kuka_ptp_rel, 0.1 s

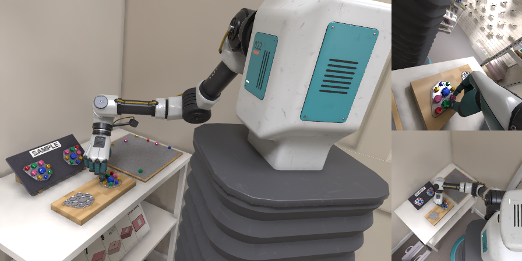R joints 5 38 81 75 -87 -90, 354 -380 42, 0 0 -100, 13 99 0, 4, tips 15 32 124, 16 58 126, 6 45 63, -10 43 56, -22 42 51. Torso joints 454. Base. Camera 316 467 591, -27 -88 -38, -96 23 15

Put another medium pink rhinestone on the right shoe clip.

PTP_REL {A1 0.03, A2 -0.09, A3 -0.10, A4 -0.08, A5 0.02, A6 -0.08}
GRIP(0.0)
